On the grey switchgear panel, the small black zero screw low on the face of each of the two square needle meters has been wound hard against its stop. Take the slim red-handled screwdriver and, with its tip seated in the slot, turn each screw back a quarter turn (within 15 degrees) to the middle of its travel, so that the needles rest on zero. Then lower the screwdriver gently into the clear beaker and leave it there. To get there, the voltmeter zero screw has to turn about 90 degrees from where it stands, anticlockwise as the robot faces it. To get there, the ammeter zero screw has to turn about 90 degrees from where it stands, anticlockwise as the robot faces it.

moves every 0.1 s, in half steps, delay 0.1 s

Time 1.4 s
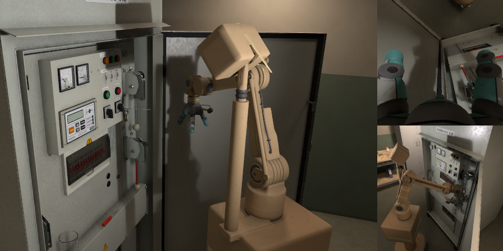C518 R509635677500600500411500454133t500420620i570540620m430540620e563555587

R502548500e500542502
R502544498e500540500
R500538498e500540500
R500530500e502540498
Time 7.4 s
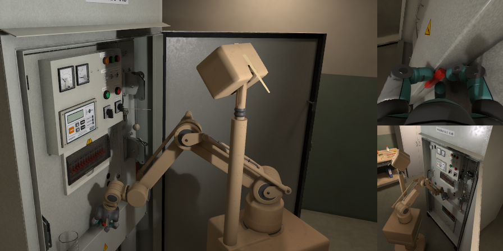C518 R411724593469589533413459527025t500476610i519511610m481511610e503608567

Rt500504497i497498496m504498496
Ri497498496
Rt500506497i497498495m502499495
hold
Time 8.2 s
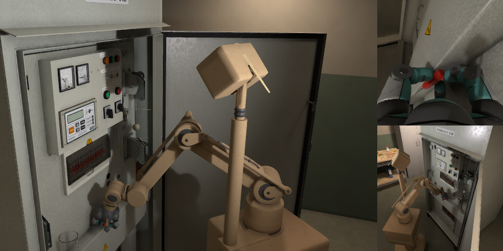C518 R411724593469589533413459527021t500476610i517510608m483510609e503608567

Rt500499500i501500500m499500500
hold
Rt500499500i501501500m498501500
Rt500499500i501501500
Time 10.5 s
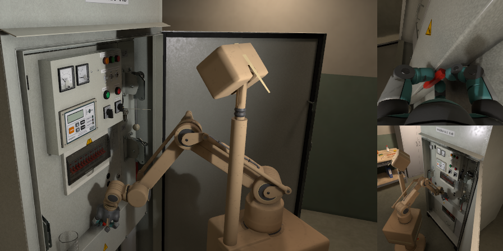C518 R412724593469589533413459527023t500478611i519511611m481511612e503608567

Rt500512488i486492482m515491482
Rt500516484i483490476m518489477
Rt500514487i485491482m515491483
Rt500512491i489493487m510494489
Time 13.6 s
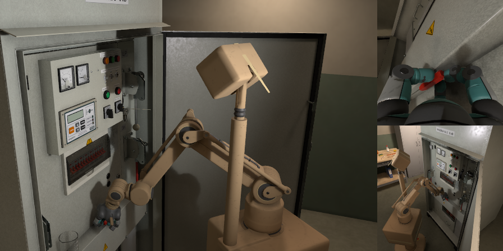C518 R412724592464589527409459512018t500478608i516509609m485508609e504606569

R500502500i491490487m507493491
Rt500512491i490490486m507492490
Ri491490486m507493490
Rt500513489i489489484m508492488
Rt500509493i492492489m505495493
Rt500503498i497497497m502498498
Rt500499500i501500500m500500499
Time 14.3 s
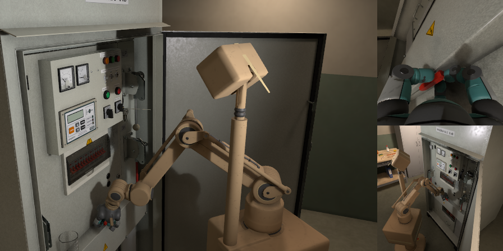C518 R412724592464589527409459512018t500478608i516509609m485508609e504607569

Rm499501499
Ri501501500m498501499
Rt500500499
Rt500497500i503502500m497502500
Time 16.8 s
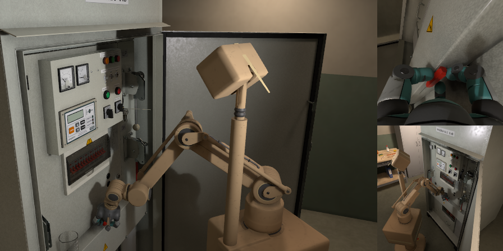C518 R412724595469589533413460527026t500477610i520511611m479512610e503608568

Rt500515485i483490477m518490479
Rt500515486i485492482m516491483
Ri487492485m512492488
Ri489494487m508495495
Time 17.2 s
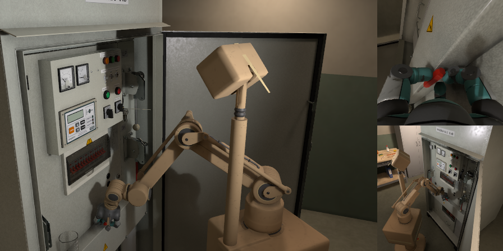C518 R412724595469589533413460527014t500476609i514508606m489506598e503608568

R502496500t500516486i488492485m498500509
R504490500i488492484m494503513
R506484497t500515486i487491483m493503513
R512476497t500512488i485490478m495502508
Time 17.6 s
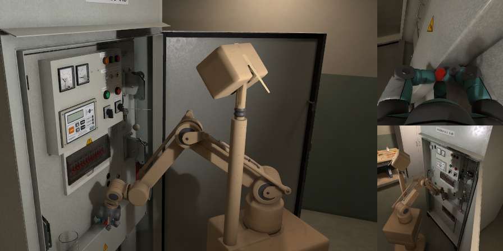C518 R413723594469589533413460527009t500482605i516509609m493504599e504606568

R522466494t500510490i485489477m496501506
R529458491i485489476m497501506
R535458489i485489476m496501507
R537464488i485489475m496501507
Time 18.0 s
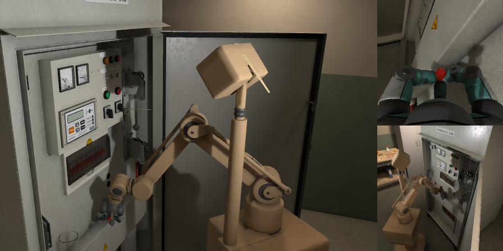C518 R419715593469589533413460527009t500482605i516509609m492504599e510598567

R523478492t501511489i485488474m495502508
R508492497t501511489i485488474m495502509
Rt501511489i484488473m494502509
Rt501511489i484488473m494503510
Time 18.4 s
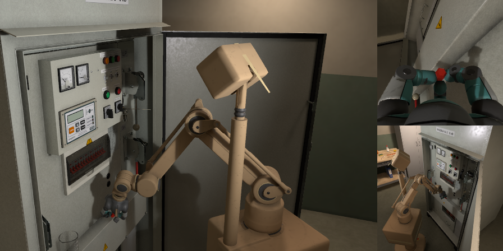C518 R422712592469589533413460527010t500482605i516509609m492504600e512595566

R500500500502502500500t501511489i484488472m493503510
R490508501506510501500t501511489i484488472
R480520502512518503500t501511488i484488471m493503511
R474532504518526502500t501511488i484488471m493503511
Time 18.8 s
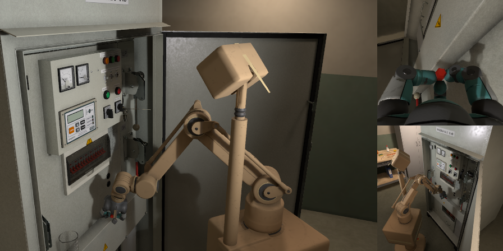C518 R420713592470588538414458530010t500482605i516509609m492505600e511596565

R474536506520530504500t501511488i484488470m492504511
R478536506520530504500t501511488i484488470m492504512
R486530505518526502500t501512488i484488469m491504512
R492522501512516501500t501512488i484488469
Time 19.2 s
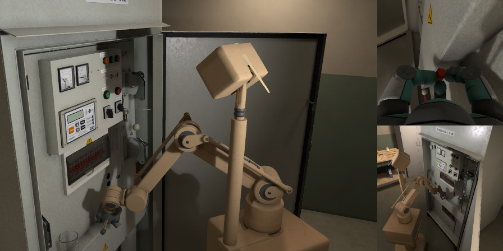C518 R415721593478580556423451541011t500482605i516509609m491505601e502608562

R496516500t501512487i484488468
R498510502t501512487i484488469m495502508
R500506502t501512487i485488469m497501507
R500506500t501512487i484488467m498501506
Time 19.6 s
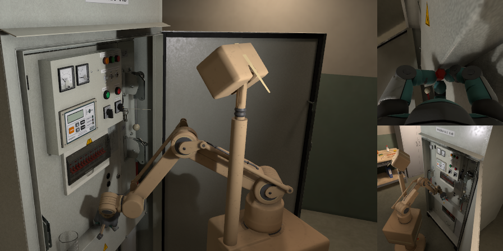C518 R415724593481578560425449543014t500482606i516509609m487507604e499613560

R500504500498500500500t501512487i484488466
Rt501512487i484488466
Rt501512487i484488466
Rt501509491i485490475m499500505
Rt500503497i494495492m500500501
Rt500499500i500500499m500500499
R500500500i500500499m499500500
R500500500i501500500
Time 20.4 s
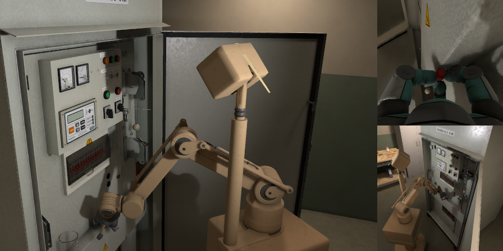C518 R415724593481578560425449543014t500482606i517510609m488507603e499614560

Rt500499500m498501501
Rt500498500i501501499
Rt500497500
Rm499501500
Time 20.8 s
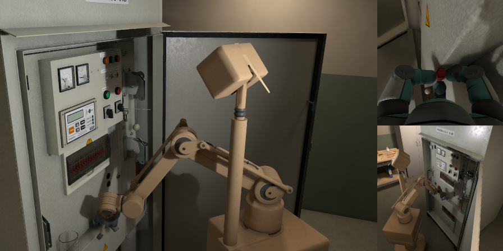C518 R414724593481578559425449543018t500480606i519511609m486508604e499614560

Rt500498501
Rt500500501
Rt500498500i502501500m497502500
R500498500498496500500t500493502i507504501m491505504
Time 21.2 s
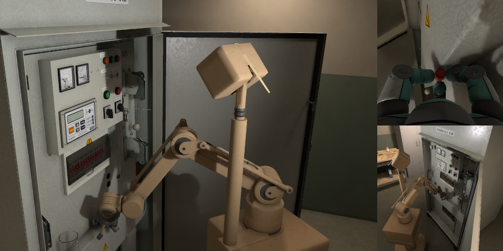C518 R414724593481578559425449543020t500478606i519511608m485508604e499614560

R500498500496490498500t500491503i508505501m489506505
R500496502492482499500t500492503m490506505
R498494500488476497500m493504503
R496494498488472497500
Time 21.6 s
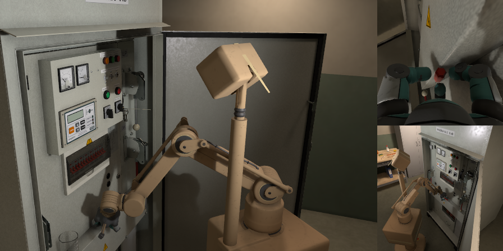C518 R414724594477580555422451539036t500471609i526515609m477513608e500612561

R494496497486470497500m497502501
R492500497486470497500t500499500
R494500497486472497500
R496502496488476497500
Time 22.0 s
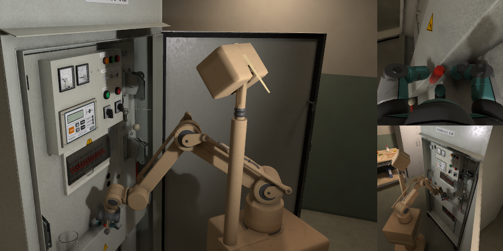C518 R413724593468586539413457524043t500468609i527516609m473516609e503607566

R496502496492482499500
R496502498496488498500
R498502498496494500500
R500500500498498500500
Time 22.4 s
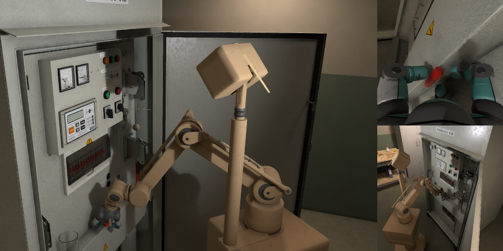C518 R412724592465589530410459516043t500468609i528516609m472516609e503607568

hold
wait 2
Rt500504500i497498500m503498500
Rt500505500i496498500m504498500
Ri496498500
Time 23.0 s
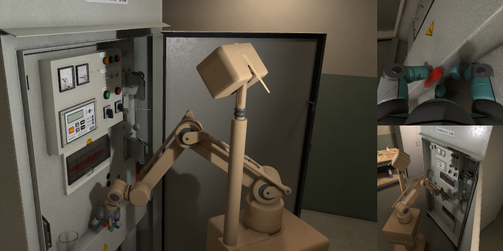C518 R412724592465589529410459515039t500471609i526515610m474515609e503607568

Rt500505500i496498500m504498500
Rt500505500i496498500m504498500
Rt500505500i496497500m504498500
Rt500505500i496497500m504498500
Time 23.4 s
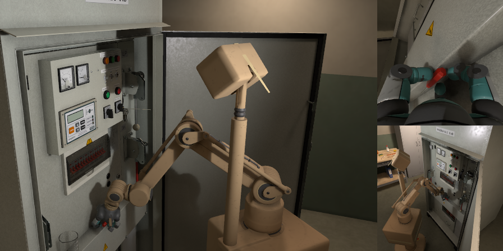C518 R412724592465589529410459515031t500475609i522513610m477513610e503607568

Rt500505500i495497500m504498500
Rt500501500m501500500
Rt500505496i494497495m506497495
Rt500508492i490494489m511494490
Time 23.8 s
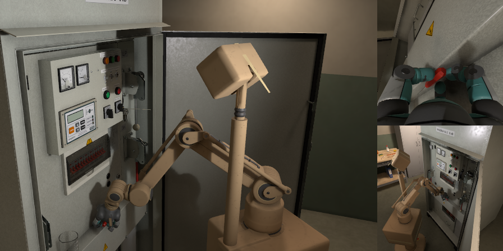C518 R412724592465589529410459515025t500478610i519511611m479512610e503607568

Ri491495490m509494491
Ri492495492m507496494
Rt500509493i492495492
Rm506496495
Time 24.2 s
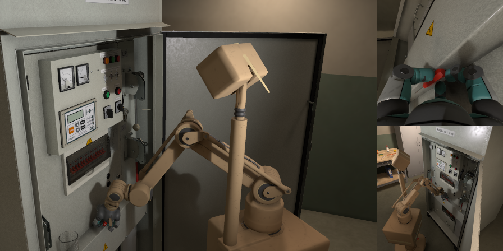C518 R412724592465589529410459515021t500477609i518510608m483510607e503607568

Rt500510492i491494491m506496495
Ri491494491m507496495
R502500498501496506500m507495494
R504498498503494512500t500511491i490493489m508495493
R506496499506490518500i490493489m508495493
R506498497506488524500i490493489m507495493
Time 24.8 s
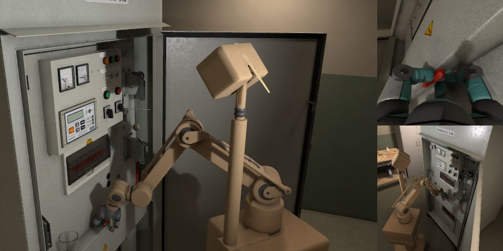C518 R412724592459586530412454511020t500477609i517510608m483510607e504606568

R506498497508488523500i490493489m507495494
R504500498508488523500i490493489m506495494
R502502500506490516500i491493489m506495494
Ri491492489m506495494
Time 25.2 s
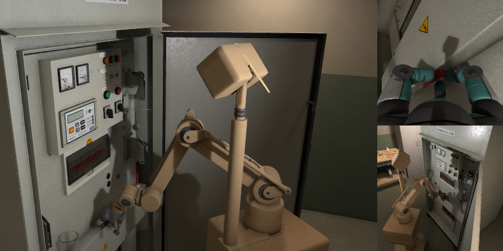C518 R413724591442576530421439500020t500477609i517510608m484509607e504606568

Rt500512490i491492488m506495494
Ri491492488m506495494
Ri491492488m505495494
Ri491492489m505495495
Rt500511491i491493490m505495495
Rt500505496i496496496m502498498
Rt500499500i500500499m501500500
Ri501500500m499500500
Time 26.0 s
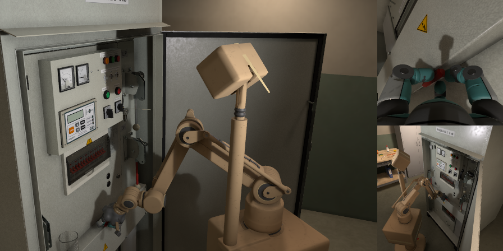C518 R413724591441575530421439499021t500477609i517510609m484509607e504606568

hold
Rt500500499i501501500m498501500
Rt500498499i502501499m497502500
Rt500494500i506504500m493504501
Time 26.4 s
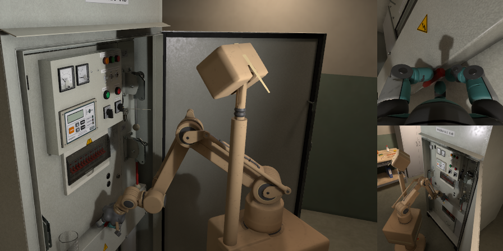C518 R413724592441575529421439499023t500475609i519511609m483510607e504606568

Rt500493500i508505500m493504502
Rt500496500i506504501
Rt500500501i503502501m496502502
R500500500498504496500
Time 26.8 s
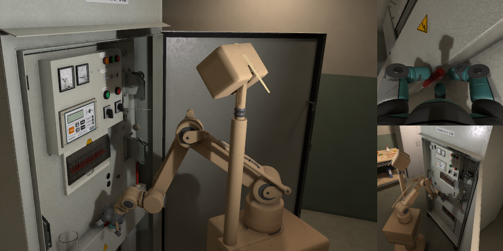C518 R413724592441575529421439499037t500469609i525514609m477514608e504606568

R500500502495506488500
R499500506494508478500
R499500508491512473500
R499502506492512475500
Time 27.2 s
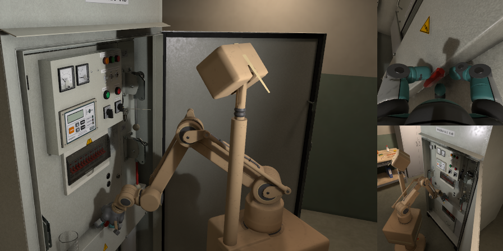C518 R413724592449581529416446504038t500471610i525515609m475514609e504606568

R500504504494508480500
R500502502497504488500
hold
hold
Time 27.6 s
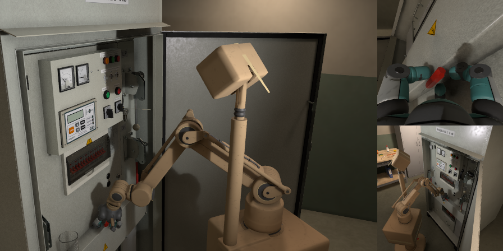C518 R413725593464589528409460512038t500471610i525515609m475514609e504607569

R504500500
R506500497
hold
hold
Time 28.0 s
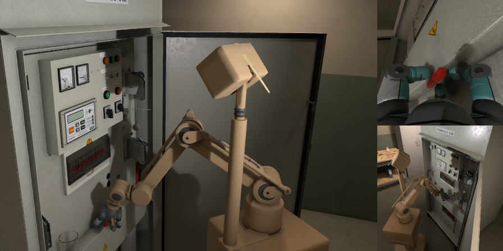C518 R413725593464589528409460512038t500471610i525515609m475514609e504606569

hold
Rt500504499i497498500m503499500
Rt500506499i496498500m504498500
Ri496498500
Rt500505500i496498500m504498500
Rt500505500i496498500m504498500
